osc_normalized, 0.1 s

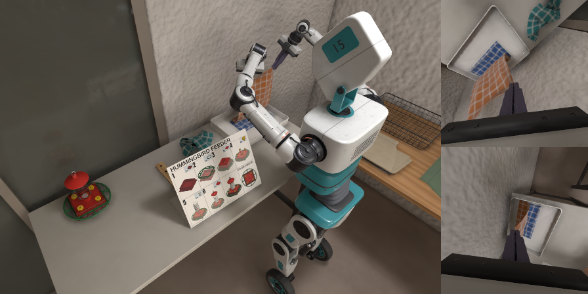R 625 -267 337, 34 29 -90, -94 2 -35, 2. L 628 -13 337, 49 -15 -86, 55 81 18, 2. Base. Camera -314 923 1120, 56 -46 -69, -64 -77 0

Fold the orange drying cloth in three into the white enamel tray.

[-0.017, 0.000, -0.032, 0.002, 0.023, -0.001, 1.00, -0.023, 0.000, -0.026, 0.011, 0.023, -0.003, 1.00, 0.000, 0.000, 0.000]
